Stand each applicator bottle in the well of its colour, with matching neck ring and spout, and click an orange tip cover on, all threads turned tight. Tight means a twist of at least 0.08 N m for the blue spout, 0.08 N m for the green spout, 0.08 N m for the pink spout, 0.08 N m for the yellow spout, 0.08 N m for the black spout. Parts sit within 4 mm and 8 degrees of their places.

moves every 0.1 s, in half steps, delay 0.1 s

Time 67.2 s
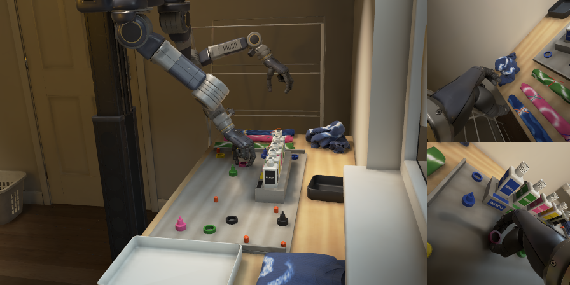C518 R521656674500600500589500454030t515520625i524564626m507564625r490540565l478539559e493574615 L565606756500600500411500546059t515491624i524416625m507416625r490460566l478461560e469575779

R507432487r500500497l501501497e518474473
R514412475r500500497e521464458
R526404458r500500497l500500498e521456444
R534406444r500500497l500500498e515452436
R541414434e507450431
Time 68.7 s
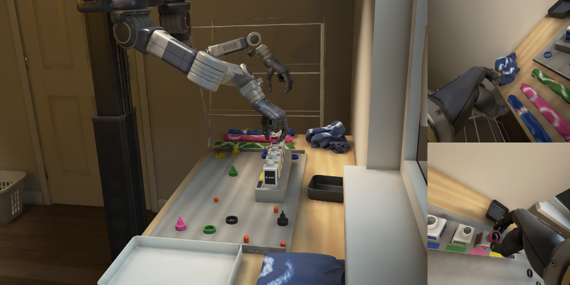C518 R546620637500600500589500454029t514521625i524565626m506564625r490543556l478542551e492551578 L565606756500600500411500546059t515491624i524416625m507416625r490460566l478461560e469575779

hold
hold
R498504496
R502510495
R500514496502500499500
R499518498
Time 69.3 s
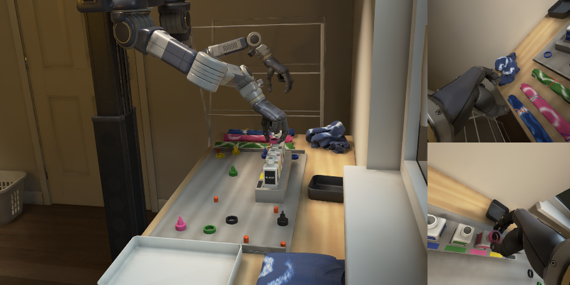C518 R546621636500600500589500454029t514521625i524565626m506564625r490543556l478542551e492551578 L565606756500600500411500546059t515491624i524416625m507416625r490460566l478461560e469575779

R497522499
R497524499e501508506
R497520499e503504505
R497516499500500500500
R497510499
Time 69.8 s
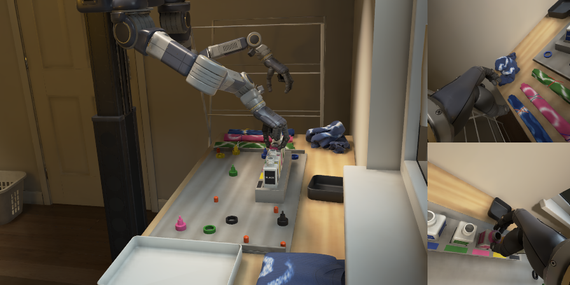C518 R547628636500600500589500454029t514521625i524565626m506564625r490543556l478542551e492554579 L565606756500600500411500546059t515491624i524416625m507416625r490460566l478461560e469575779

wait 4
Rt501508499i499495499m500497499
Rt500501500i500500501m500500501
R497500499t500499500i500502500m500502500
Rt500498500i500503500m500503500
Rt500497500i500504499m500504500
Rt500493499i500510499m500510500r500499502l500499502
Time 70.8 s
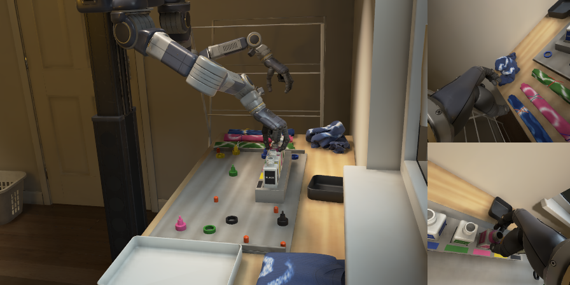C518 R547629636500600500589500454033t514518625i524567626m506566625r490543556l478542551e492554580 L565606756500600500411500546059t515491624i524416625m507416625r490460566l478461560e469575779

Rt501493499i500512499m500516500r500500504l500498504
Rt501498500m500516500r500499504l500499503
R498498496r500497504l501498503
Rt500502500i500501500m501500500r500497504l501498503
Rm500496500r500499505l501499503
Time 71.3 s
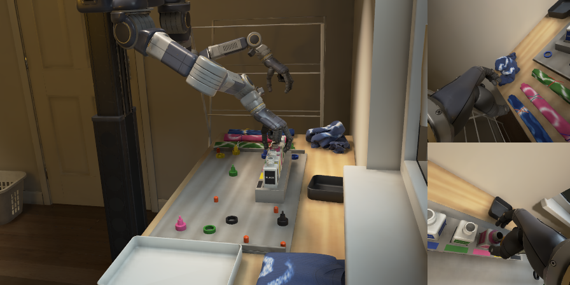C518 R547629636500600500589500454054t515513625i524580625m506584625r490541561l478540555e492554580 L565606756500600500411500546059t515491624i524416625m507416625r490460566l478461560e469575779

R497498499m500496500
R497486499r500500502
R497468499m500499500r500500501l500501501
R493452490500504500500
R485444474500510500500e495472478
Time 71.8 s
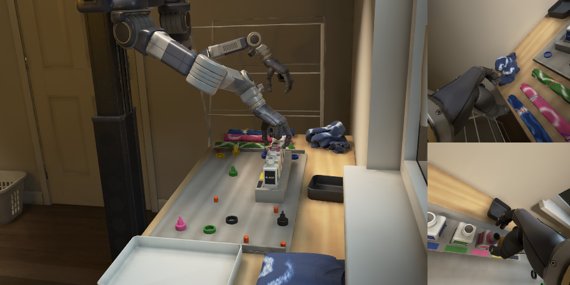C518 R547625636500600500589500454051t515514624i524580625m506580625r490540566l479539559e492553579 L565606756500600500411500546059t515491624i524416625m507416625r490460566l478461560e469575779

R471454452500520500500e483476466
R455472426500530500500e461492455
R446490408500538500500e447502449
R443504401500540500500e439506450
R443516401500540500500e434510455
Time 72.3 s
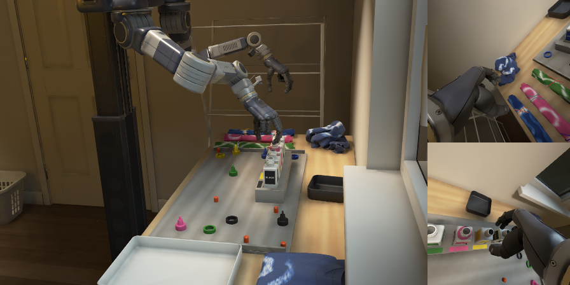C518 R536616618501600501574500432051t515514624i524580625m506580625r490540566l479539559e484549568 L565606756500600500411500546059t515491624i524416625m507416625r490460566l478461560e469575779

R444524403500540500500e433510460
R443530406499540503500e431512466
R443536406499538503500e429512471
R445542407500538500500e429512476
R446546408500538500500e433512483
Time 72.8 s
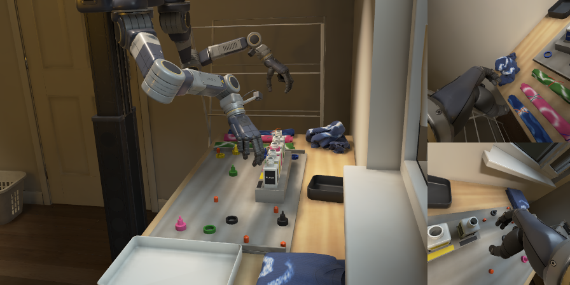C518 R523623594500600501547501412051t515514624i524580625m506580625r490540566l479539559e464552557 L565606756500600500411500546059t515491624i524416625m507416625r490460566l478461560e469575779

R447550410498538501500e440512488
R448556412498536501500e445516494
R453564421500532500500e451520500
R458570432500528500500e463524507
R471566452500520500500e481526512
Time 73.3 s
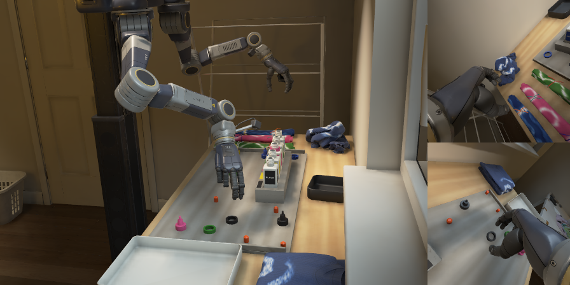C518 R508640568500600501511501401051t515514624i524580625m506580625r490540566l479539559e447556555 L565606756500600500411500546059t515491624i524416625m507416625r490460566l478461560e469575779

R485556476500510500500e497524513
R495536494
R498514501
R498500501497500499500
R498498501
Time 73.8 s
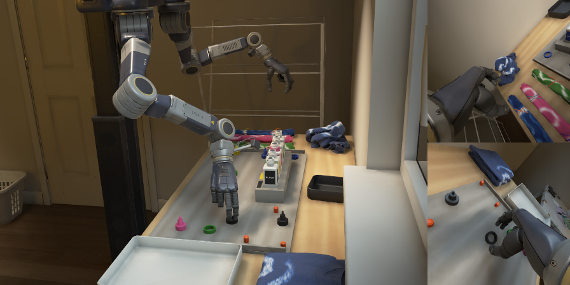C518 R505651563500600501504501400050t515514624i524580625m506580625r490540566l479539559e444561557 L565606756500600500411500546059t515491624i524416625m507416625r490460566l478461560e469575779

hold
hold
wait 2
R499500503
hold
hold
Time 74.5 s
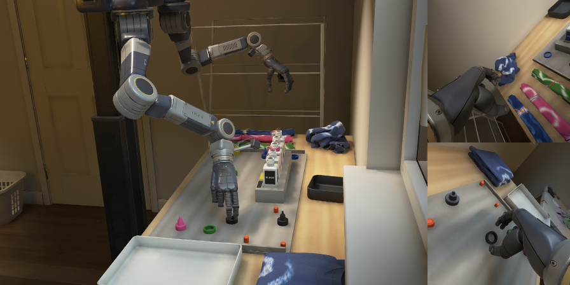C518 R505651564500600500504500400050t515514624i524580625m506580625r490540566l479539559e445561557 L565606756500600500411500546059t515491624i524416625m507416625r490460566l478461560e469575779

hold
R498512501t500505500i500495500m500495500
R498522501
R498524501i500495500m500495500
R500520500500500500500t500504500i500495500m500495500
R500514500t500504500i500495500m500495500
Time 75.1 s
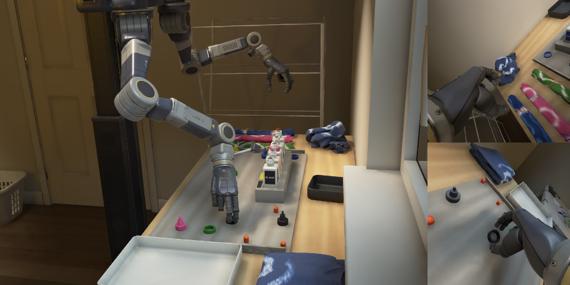C518 R505655564500600500504500400041t515519624i524575625m506575625r490540566l479539559e445564559 L565606756500600500411500546059t515491624i524416625m507416625r490460566l478461560e469575779

R498508501t500504500i500495500m500495500
Rt500504500i500495500m500495500
Rt500504500i500495500m500495500
Rt500499500i500495500m500501500
Rt500504499i499499499m500499499
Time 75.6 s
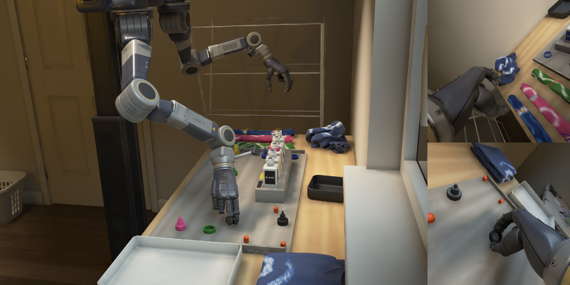C518 R505657564500600500504500400031t515522625i524568625m506568626r490540566l479539559e445565559 L565606756500600500411500546059t515491624i524416625m507416625r490460566l478461560e469575779

Rt501510498i499498499m500496499r500500498l500500499
R497498499t501515497i499496499m500494498r500500497l501500497
R500480500i499495499r500500497e504486491
R504456503500496500500i499493498m500494498r500500497l501501497
R514430520500488500500m500493498r500500497
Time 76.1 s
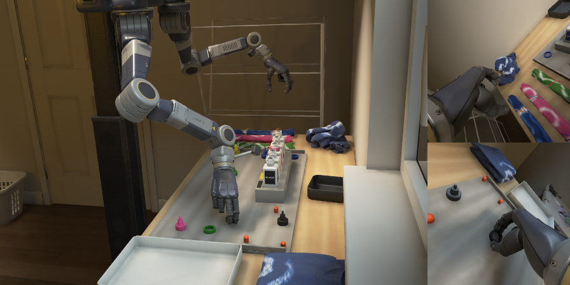C518 R505655564500600500504500400029t515524624i524568625m506568625r490540563l479539557e446564559 L565606756500600500411500546059t515491624i524416625m507416625r490460566l478461560e469575779

R530410536500478500500r500500497l500500498e518460482
R543408552500470500500i499494499r500500497l500500498e535458484
R552414561500464500500e544460489
R557422567500460500500r500501497l500501498e552464496
R561428570500458500500e557466502
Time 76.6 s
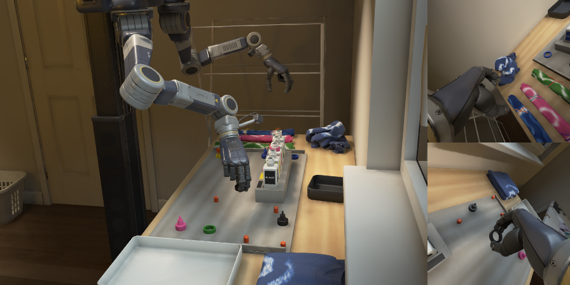C518 R515633575500600500527500404029t515524624i524567625m506568625r490540559l479540553e452553554 L565606756500600500411500546059t515491625i524416625m507416625r490460566l478461560e469575779

R562438574500456500500e560470508
R563448575500454500500r499501499l500501499e560472512
R562464574502456499500e558478517
R556484566502460499500e554486522
R536510544500472500500t500513497r500502499
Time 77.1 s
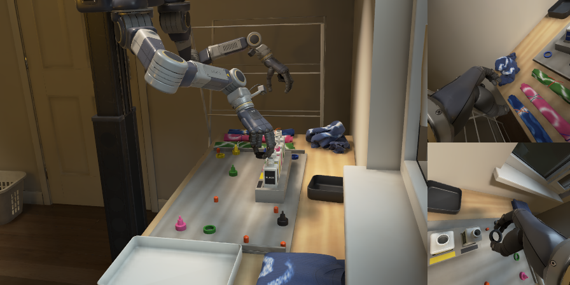C518 R533617595500600500564500423029t515524624i524567625m506568625r490541556l478542551e468545557 L565606756500600500411500546059t515491624i524416625m507416625r490460566l478461560e469575779

R518524522500486500500
R505520506
hold
hold
hold
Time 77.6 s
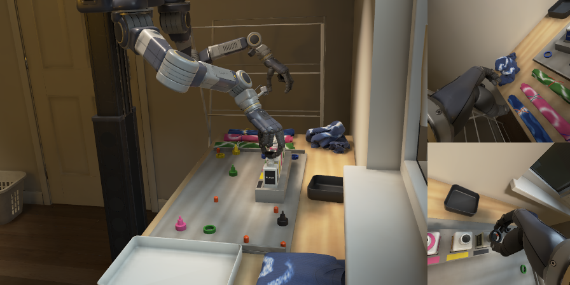C518 R539621602499600500574500432029t515524624i524567625m506568625r490543556l478542551e473546560 L565606756500600500411500546059t515491624i524416625m507416625r490460566l478461560e469575779

hold
R497504499501500497500
R499510498
R499514498
R497518499
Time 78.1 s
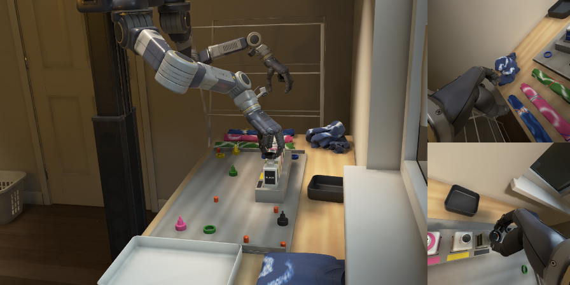C518 R538621602500600500574500432029t515524624i524567625m506568625r490543556l478542551e473547560 L565606756500600500411500546059t515491624i524416625m507416625r490460566l478461560e469575779

R497522499
R497524499
R497522499
R497518499
hold
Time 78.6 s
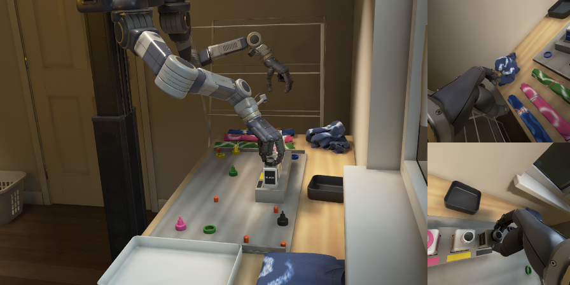C518 R538627601500600500573500432029t515524624i524567625m506568625r490543556l478542551e472551561 L565606756500600500411500546059t515491624i524416625m507416625r490460566l478461560e469575779

hold
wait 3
Rt501506499i500497499m500497499
Rt500501500i500499500m500499500
Rt500498500i500502500m500502500
Rt500497500i500503500m500503500
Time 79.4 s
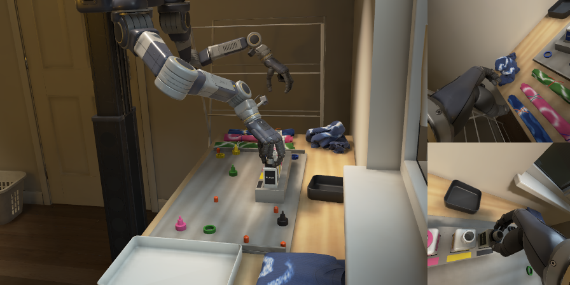C518 R539629601500600500573500432030t515523624i524567625m506568625r490543556l478542551e472551561 L565606756500600500411500546059t515491625i524416625m507416625r490460566l478461560e469575779

Rt500497500i500504500m500504500
Rt500493500i500509500m500510500r500499502l500499501
Ri500509500m500513500r500496503l500500503
Rm500512501r500499505l500499503
Rm500508501r500499503l501498506
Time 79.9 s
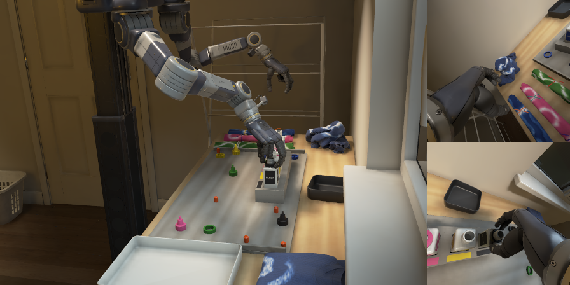C518 R538629601500600500573500432046t515516624i524577625m506577625r490541558l478541552e472551561 L565606756500600500411500546059t515491625i524416625m507416625r490460566l478461560e469575779

Rm500501500r500501505
Rm500497500
R497496499m500496500r500501503l500500502
R497486499m500497500r500500502e505488497
R497470499e506478495
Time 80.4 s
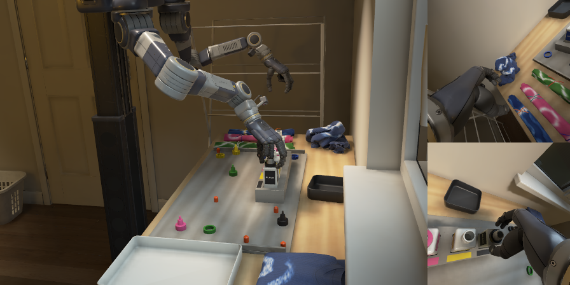C518 R538629601500600500573500432051t515514624i524579625m506582625r490541564l479539558e472551561 L565606756500600500411500546059t515491624i524416625m507416625r490460566l478461560e469575779

R493470495500502500500r500499501
R482482482500506500500r500499501
R464500465500514500500
R444516443500524500500
R430528430500532500500e439510477
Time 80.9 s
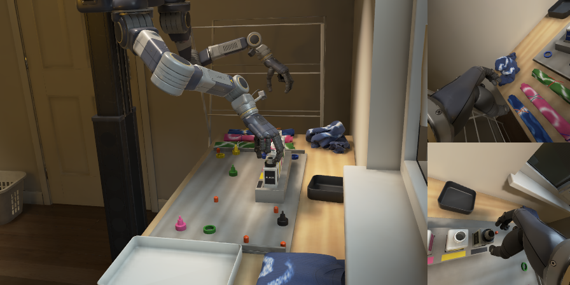C518 R535624598500600500570500428051t515514624i524579625m506580625r490540566l478539559e469548558 L565606756500600500411500546059t515491624i524416625m507416625r490460566l478461560e469575779

R423532425500534500500e433506478
R421532424500534500500e427506481
R422532423500534500500e426508486
R422534423500534500500e427506490
R422534423498536501500e432504494
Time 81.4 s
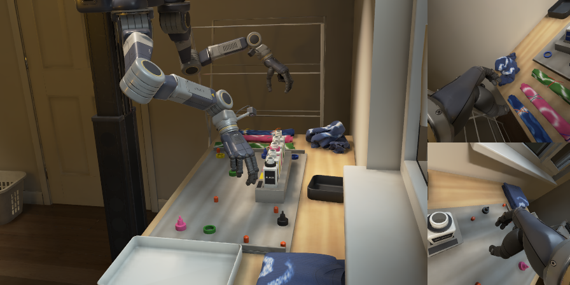C518 R517632579501600500547500412051t515514624i524579625m506580625r490540566l478539559e449551552 L565606756500600500411500546059t515491624i524416625m507416625r490460566l478461560e469575779

R422534423498536501500e434504498
R422536423500534500500e436502501
R429536431500530500500e445502503
R440532441500526500500e458504506
R459534460500518500500e479510506
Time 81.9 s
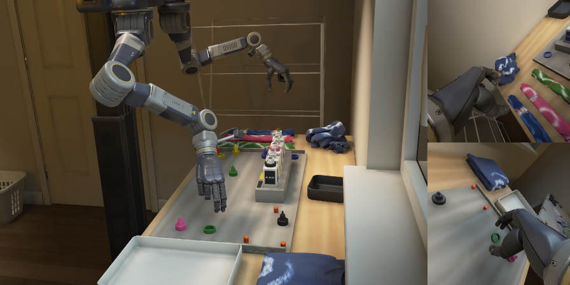C518 R496642558501600500515500401051t515514624i524579625m506580625r490540566l478539559e430551552 L565606756500600500411500546059t515491624i524416625m507416625r490460566l478461560e469575779

R482538482e497518508
R496530497498502501500
R499514503
R498502501
hold
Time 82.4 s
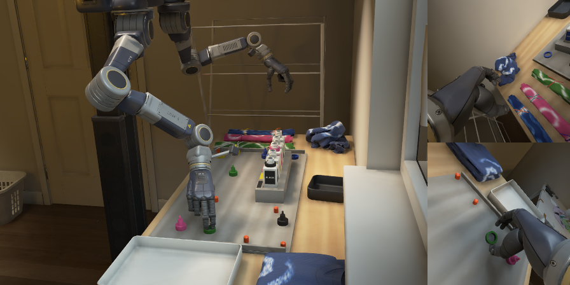C518 R489651551501600500504500400051t515514624i524579625m506580625r490540566l478539559e428555554 L565606756500600500411500546059t515491624i524416625m507416625r490460566l478461560e469575779

hold
hold
hold
R500512500t500505500i500495500m500495500
R499524498501500502500e497524511
R497526499t500505500i500495500m500495500e490530516
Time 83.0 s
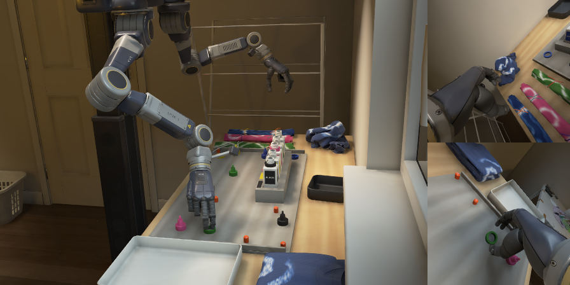C518 R489652551500600499504499400048t515515624i524578625m506578625r490540566l478539559e428555554 L565606756500600500411500546059t515491624i524416625m507416625r490460566l478461560e469575779

R497520499t500504500i500495500m500495500e489524514
R498512501t500504500i500495500m500495500
R498508501t500504500i500495500m500495500
Rt500504500i500495500m500495500
Rt500504500i500495500m500495500
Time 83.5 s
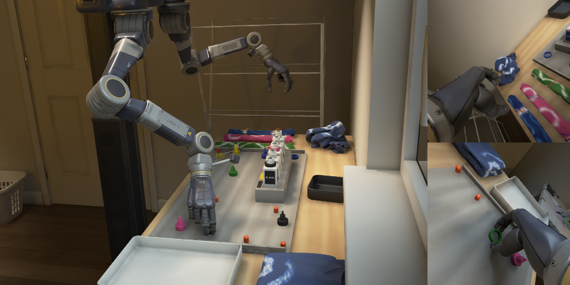C518 R489657551500600500504500400034t515522624i524570625m506570625r490540566l478539559e427561557 L565606756500600500411500546059t515491624i524416625m507416625r490460566l478461560e469575779

Rt501502500i499499500m500499500
Rt501507499i499497499m500498499r500500499l501500499
Rt501512497i499495498m500496498r500500497l501500497
R498498501t501514497m500494498
R499480503t502515497i499493499m500493498r500500497l501500497
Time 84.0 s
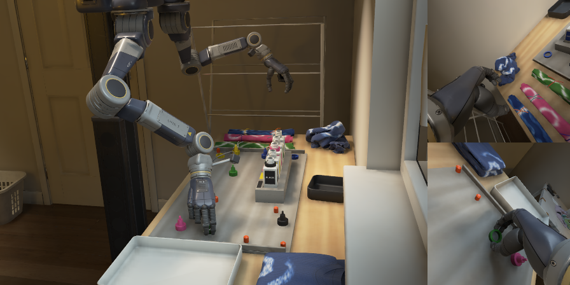C518 R489657551500600500505500400030t515523624i524567625m506568625r490540565l479539558e427561557 L565606756500600500411500546059t515491624i524416625m507416625r490460566l478461560e469575779

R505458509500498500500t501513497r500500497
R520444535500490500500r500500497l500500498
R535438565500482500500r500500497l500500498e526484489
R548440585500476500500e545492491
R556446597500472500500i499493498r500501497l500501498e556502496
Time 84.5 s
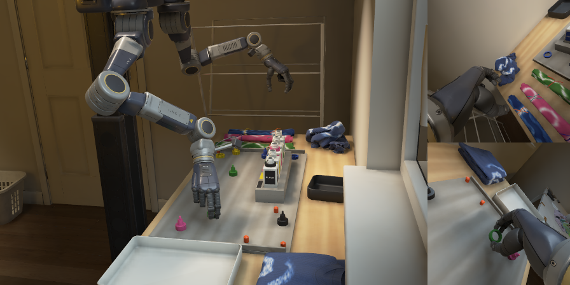C518 R492647556500600500510500400029t515524624i524567626m506568625r490540560l479539555e428557555 L565606756500600500411500546059t515491624i524416625m507416625r490460566l478461560e469575779

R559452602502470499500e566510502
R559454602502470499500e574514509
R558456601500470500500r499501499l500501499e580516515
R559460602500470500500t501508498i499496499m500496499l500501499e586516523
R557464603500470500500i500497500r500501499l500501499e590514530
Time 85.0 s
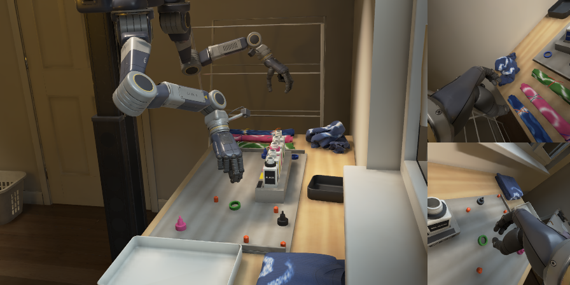C518 R510632586500600500539500408012t516535622i523561624m506561624r490541557l479541552e447560556 L565606756500600500411500546059t515491625i524416625m507416625r490460566l478461560e469575779

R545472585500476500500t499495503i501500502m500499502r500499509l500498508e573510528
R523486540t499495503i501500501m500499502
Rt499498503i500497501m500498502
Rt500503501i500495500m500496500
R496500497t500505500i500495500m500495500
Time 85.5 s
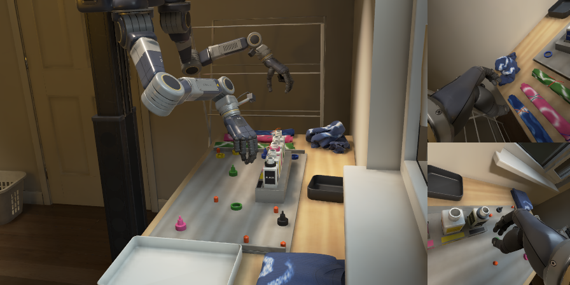C518 R520626603499600499553500415012t515533624i524560625m506559625r490540565l478539559e462562562 L565606756500600500411500546059t515491624i524416625m507416625r490460566l478461560e469575779

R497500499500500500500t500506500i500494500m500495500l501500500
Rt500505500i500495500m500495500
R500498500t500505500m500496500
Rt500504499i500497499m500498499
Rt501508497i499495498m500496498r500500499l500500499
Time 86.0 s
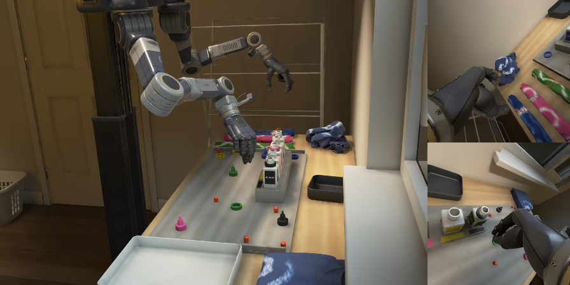C518 R520626603499600500553500415000t515540625i524551626m506552626r490540566l479539559e462562562 L565606756500600500411500546059t515491624i524416625m507416625r490460566l478461560e469575779

Rt501513495i498494498m500494497r500500497l500500497
R497500499t500504499i499498499m500498499r500500498l501500498
R494508492500506500500t500499500i500502500m500502500
R486522482500516500500t500488501i501511501m500513501r500500501l500500501
R476542465499530498500t500479501i501521501m501524502r500500502l500500502
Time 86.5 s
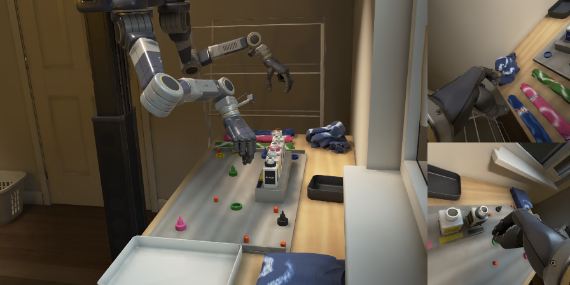C518 R519627601499600500550500414000t515541624i524552625m506552625r490540564l479539557e462562562 L565606756500600500411500546059t515491624i524416625m507416625r490460566l478461560e469575779

R467564449499544498500t500475500i500523500m500524500r500500502
R464576442502550499500i499515499m500516499e463536515
R464576442502550499500i499510499e467532515
R471564456500538500500i500505500e477526516
R483546475500522500500
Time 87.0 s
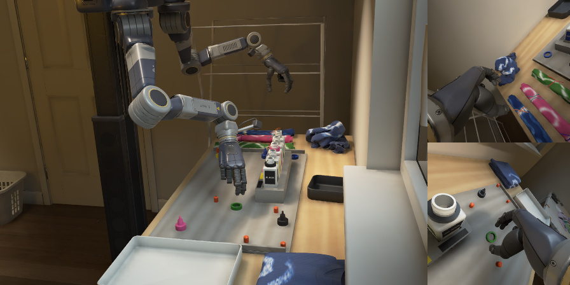C518 R511646588500600501511501401049t515515624i524578625m507579625r490540566l479539559e452571565 L565606756500600500411500546059t515491624i524416625m507416625r490460566l478461560e469575779

R492526488499510498500
R495510496
hold
hold
hold
R500512500t500506500i500495500m500495500
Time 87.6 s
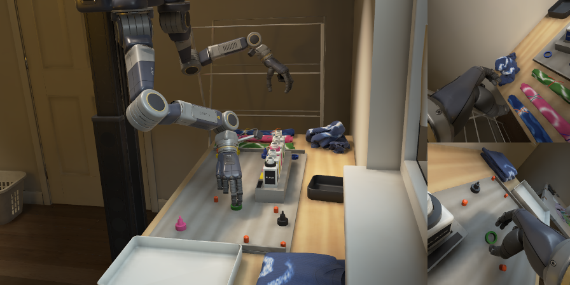C518 R509651585501600500504500400050t515514624i524580626m507579625r490540566l479539559e450574567 L565606756500600500411500546059t515491624i524416625m507416625r490460566l478461560e469575779

R503522501499498503500
R501524502t500505500i500494500m500495500
R498520501t500504500i500494500m500495500
R497514499t500504500i500494500m500495500
R497508499t500504500i500494500m500495500
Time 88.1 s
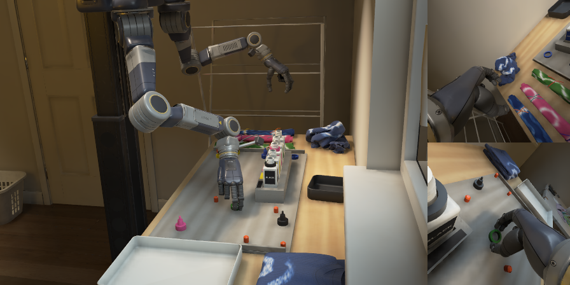C518 R510656586499600500505500400035t515521624i524571626m507572625r490540566l479539559e451576569 L565606756500600500411500546059t515491624i524416625m507416625r490460566l478461560e469575779

Rt500504500i500494500m500495500
Rt500499500i500493500m499500500
Ri500495500m500501500
Rt500506499i499496499m500497499
Rt501513498i499495498m500494499r500500497l500500498
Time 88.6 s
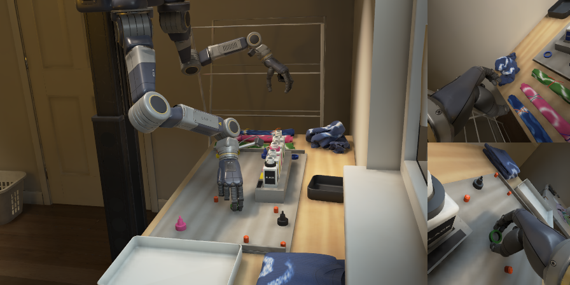C518 R510656585499600499505499400032t515521625i524567627m506570625r490540566l479539559e451576569 L565606756500600500411500546059t515491624i524416625m507416625r490460566l478461560e469575779

R499500503t501516497i499493497m500493498
R499480503t501514497i499492498r500500497l501500497
R502456508502498499500t501512497r500500497e504486487
R513432525500488500500t501510498i499494499m500495499l501501498e519478484
R526416547500478500500r500500497l500500498e534478492
